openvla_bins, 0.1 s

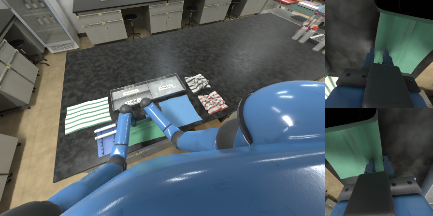R -107 84 899, 0 52 86, -35 -80 49, 27. L -232 127 879, -1 51 86, 35 80 -48, 27. Base. Head -21 59. Camera 1625, 0 -51 -86

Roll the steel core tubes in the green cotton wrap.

129 130 127 128 128 128 74 129 130 127 128 128 128 71 128 128 128 128 128
